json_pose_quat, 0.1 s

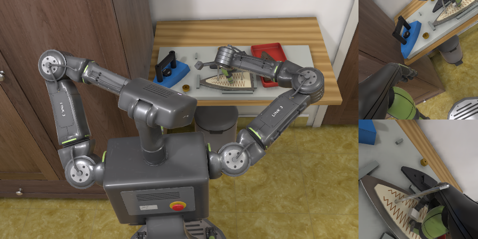R 501 -281 51, -2 -23 -97, 100 -8 0, 10, tips 16 29 124, 16 64 126, 7 45 63, -10 43 56, -22 42 51. L 230 -7 132, -12 0 -99, -99 0 12, 96, tips 15 12 123, 21 -106 124, 4 -106 125, -13 -107 122, -28 -104 102. Base. Camera -554 -101 1074, 64 3 -77, -4 -100 -7
{"right": {"position": [0.501, -0.281, 0.051], "rotation": [0.078, 0.730, 0.674, -0.087], "gripper": 0.010, "thumb": [0.016, 0.029, 0.124], "index": [0.016, 0.064, 0.126], "middle": [0.007, 0.045, 0.063], "ring": [-0.010, 0.043, 0.056], "little": [-0.022, 0.042, 0.051]}, "left": {"position": [0.230, -0.007, 0.132], "rotation": [0.042, 0.706, -0.705, -0.043], "gripper": 0.096, "thumb": [0.015, 0.012, 0.123], "index": [0.021, -0.106, 0.124], "middle": [0.004, -0.106, 0.125], "ring": [-0.013, -0.107, 0.122], "little": [-0.028, -0.104, 0.102]}, "base": [0.000, 0.000, 0.000]}

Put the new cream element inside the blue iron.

{"right": {"position": [0.501, -0.282, 0.061], "rotation": [0.077, 0.730, 0.674, -0.088], "gripper": 0.024, "thumb": [0.016, 0.020, 0.124], "index": [0.016, 0.079, 0.126], "middle": [0.007, 0.043, 0.067], "ring": [-0.010, 0.042, 0.060], "little": [-0.021, 0.040, 0.054]}}
